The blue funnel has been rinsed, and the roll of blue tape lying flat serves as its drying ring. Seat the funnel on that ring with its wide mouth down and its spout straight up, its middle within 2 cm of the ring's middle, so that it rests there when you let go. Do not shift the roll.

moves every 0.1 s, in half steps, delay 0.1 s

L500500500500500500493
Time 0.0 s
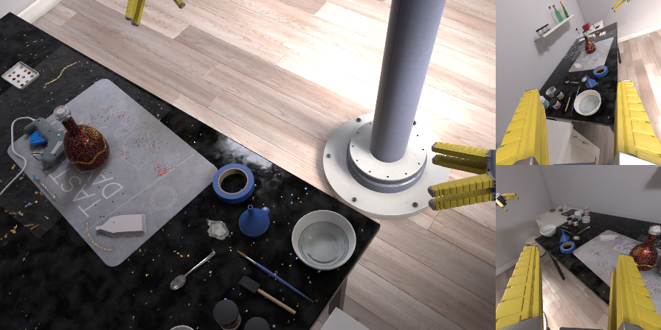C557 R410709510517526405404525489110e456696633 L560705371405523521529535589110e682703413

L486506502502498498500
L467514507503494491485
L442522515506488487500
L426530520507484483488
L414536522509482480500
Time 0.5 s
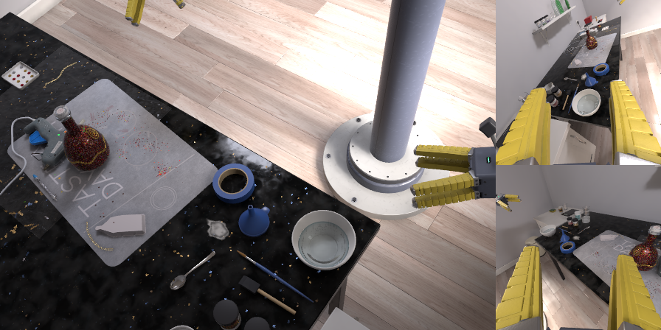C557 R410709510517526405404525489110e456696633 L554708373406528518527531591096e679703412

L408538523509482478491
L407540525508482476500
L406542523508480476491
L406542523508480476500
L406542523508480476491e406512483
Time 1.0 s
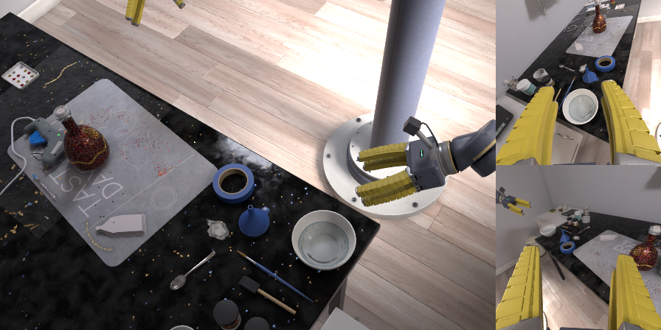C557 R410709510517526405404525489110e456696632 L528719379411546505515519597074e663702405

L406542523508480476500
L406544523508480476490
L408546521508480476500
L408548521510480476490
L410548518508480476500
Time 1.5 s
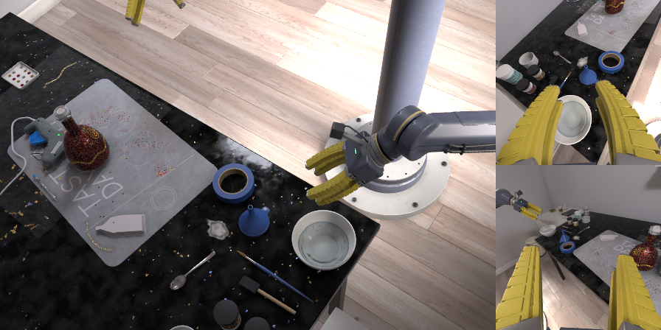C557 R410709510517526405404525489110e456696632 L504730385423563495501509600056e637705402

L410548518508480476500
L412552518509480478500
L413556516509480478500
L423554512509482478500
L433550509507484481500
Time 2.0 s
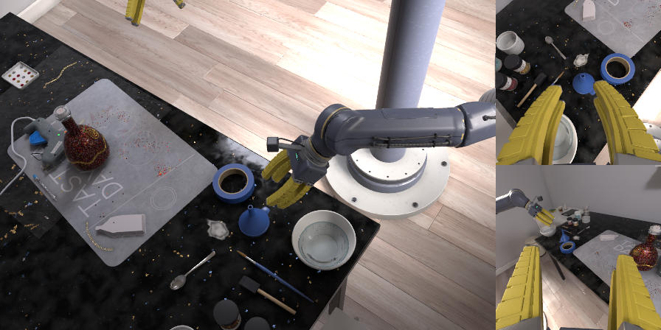C557 R410709510517526405404525489110e456696632 L481744390438578489485502599051e606705406

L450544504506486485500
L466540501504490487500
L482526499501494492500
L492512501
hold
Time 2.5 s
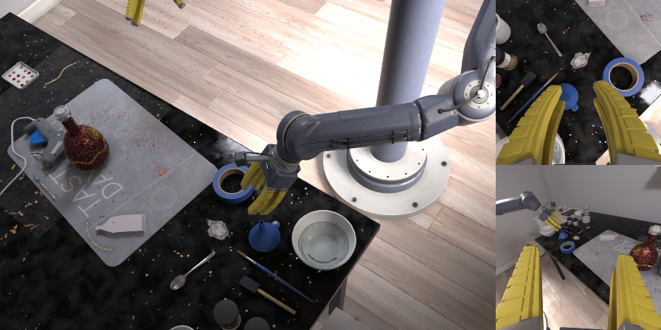C557 R410709510517526405404525489110e456696633 L471753390449585487477500597051e586702413

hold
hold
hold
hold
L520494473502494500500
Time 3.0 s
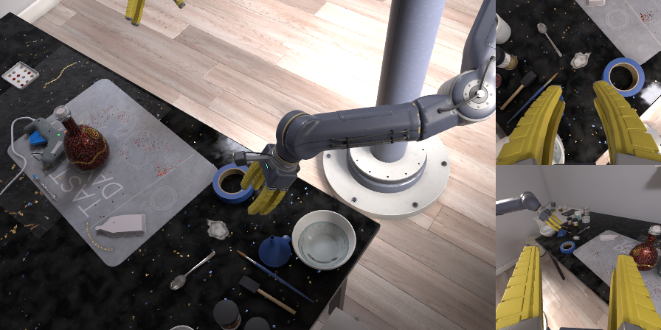C557 R410709511517526405404525489110e456696633 L471753391449585487477501597051e586702413

L542490445502490502500
L556488422500488502500
L556492420500488500500
L539502429500488500500
L522516446500490500500
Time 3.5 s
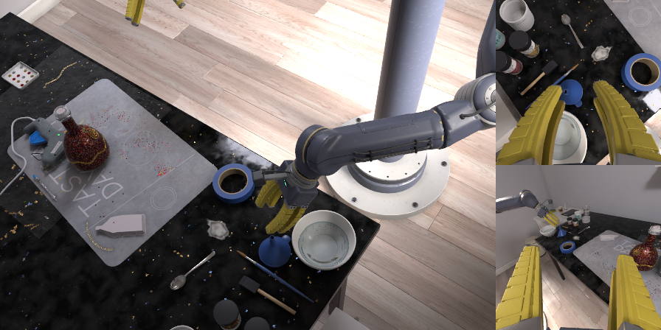C557 R410709510517526405404525489110e456696632 L480751377449585484469500595051e594701408

L508516472500494500500
hold
hold
L500500500
L498504498500500500491
L489518496498500500500
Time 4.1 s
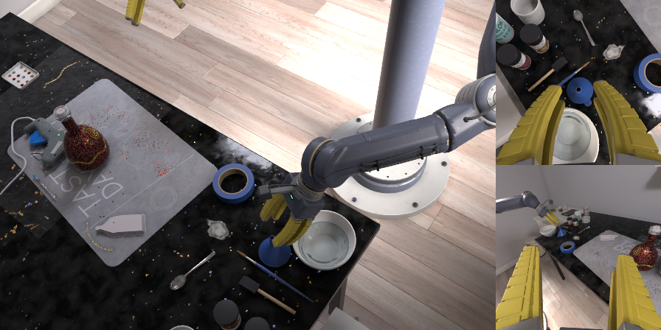C557 R410709510517526405404525489110e456696633 L483754370450585482465499593051e594701408

L481532493498500500485
L476540492
L478538491
L483530495
L489520498500500500472
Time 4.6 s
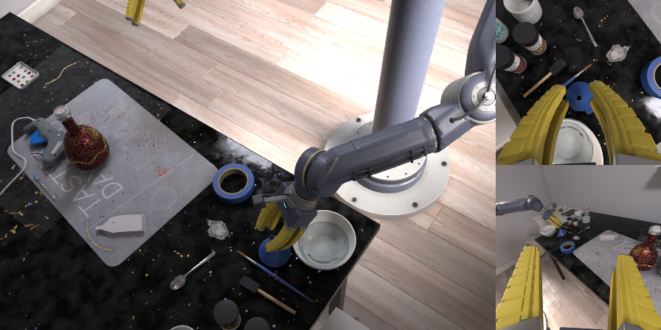C557 R410709510517526405404525489110e456696633 L479761368450585481465500594037e588702412

L494510499
L498504498
hold
hold
L500502500
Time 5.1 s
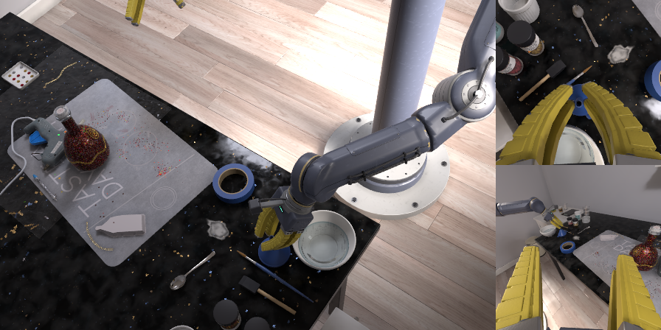C557 R410709511517526405404525489110e456696633 L477764367450585481465500594014e585703414

hold
L500500500
L500486500
L498470502500502500500
L492456513
L483452531500504500500e501490494
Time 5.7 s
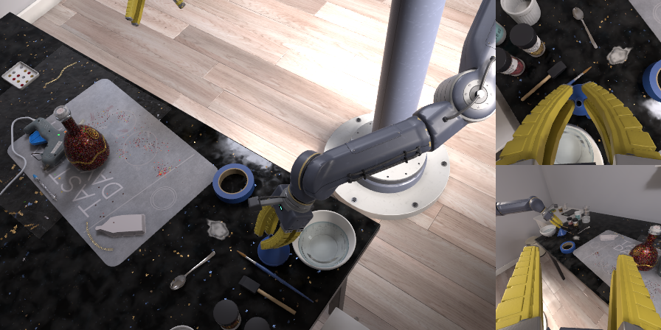C557 R410709510517526405404525489110e456696632 L477762368450584481465500594013e585702413

L470462555500506500500
L459480575500506500500
L455494586500506500500
L455498588500508500500e474494512
L455500588500510500500e470490513
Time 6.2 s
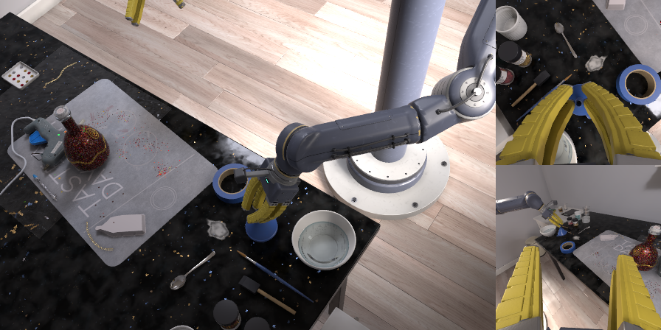C557 R410709510517526405404525489110e456696633 L470753380449584483469500595013e583701414

L455500586500508500500
L455502586502508500500
L455500586502508500500e461488520
L460500577500508500500e464484518
L464500568500508500500
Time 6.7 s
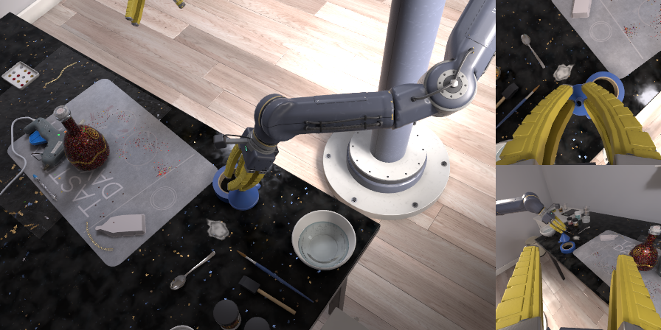C557 R410709510517526405404525489110e456696632 L458753405448585487476500597013e574699419

L472504555
L480506542500504500500
L489504522
L495502509
hold
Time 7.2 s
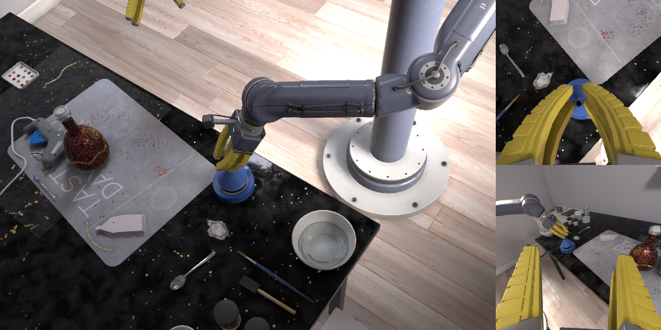C557 R410709510517526405404525489110e456696633 L451754418448584489481501598013e568699423

hold
L500506500
L502514500
L500516502
L500512500500500500528
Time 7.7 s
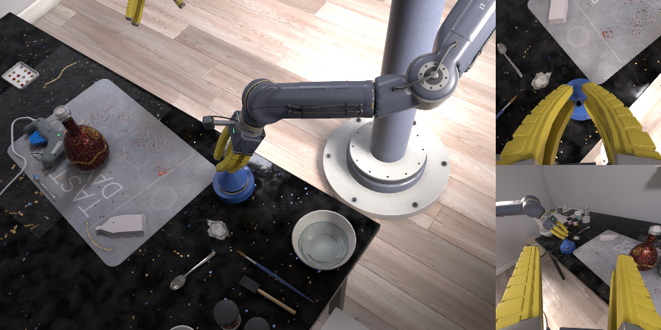C557 R410709511517526405404525489110e456696633 L451756418448585489481500598013e568699424

hold
L500502500
hold
hold
hold
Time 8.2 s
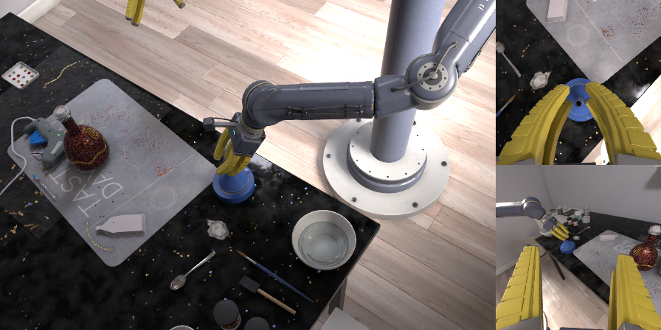C557 R410709511517526405404525489110e456696633 L451757418448585489481500598024e568700424

hold
hold
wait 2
L512482502500500500540
L527460506500500502540
L544438507500500502540
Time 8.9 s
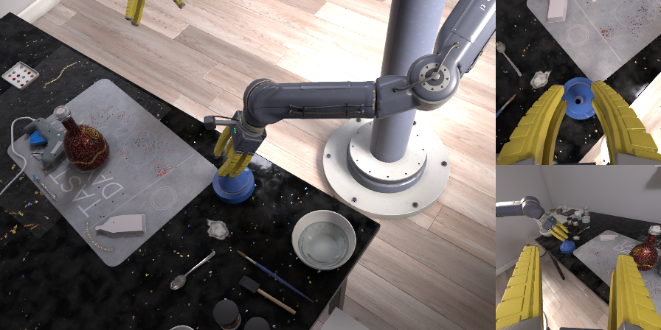C557 R410709511517526405404525489110e456696633 L452756419448585489481500598043e569700423

L554428510499500504540
L563420512499500504540
L567420514499502506538
L561428513501502506500
L552444510501500504500
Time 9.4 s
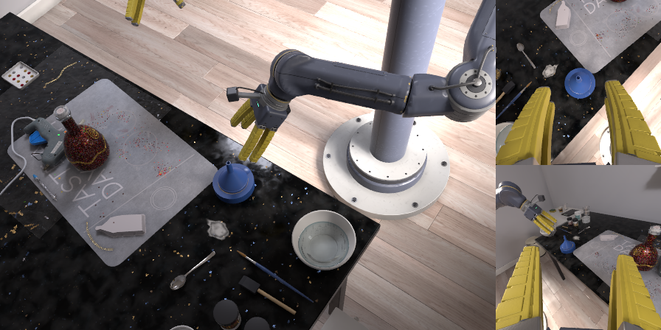C557 R410709511517526405404525489110e456696633 L466737421444582488481501598084e583694410

L531466505500500502500
hold
L500500500
hold
hold
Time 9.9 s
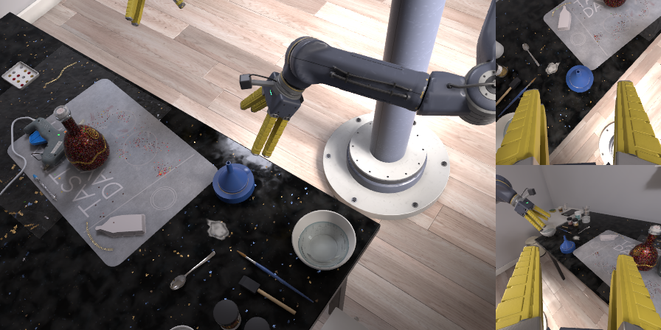C557 R410709511517526405404525489110e456696633 L473730423442581488481500598110e590691406

hold
hold
hold
hold
hold
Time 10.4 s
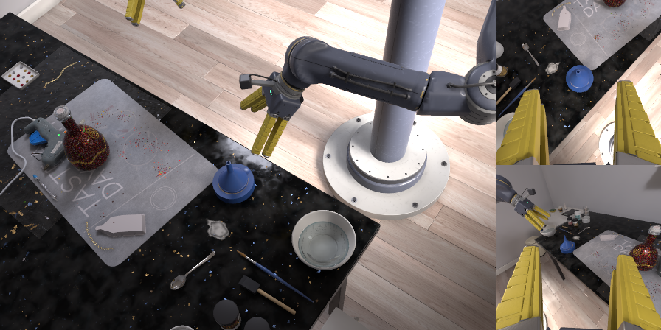C557 R410709510517526405404525489110e456696633 L473730423442581489481500598110e590691406

hold
hold
hold
hold
hold
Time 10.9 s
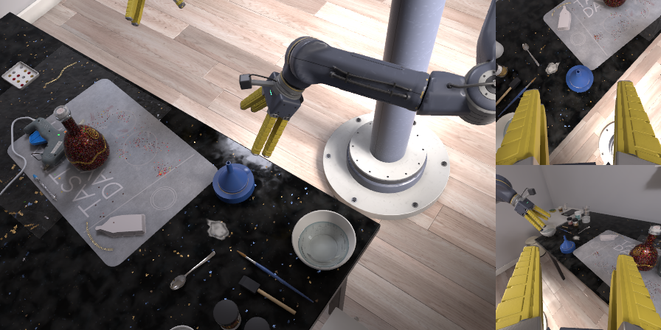C557 R410709510517526405404525489110e456696633 L473730423442581489481500598110e590691406

done
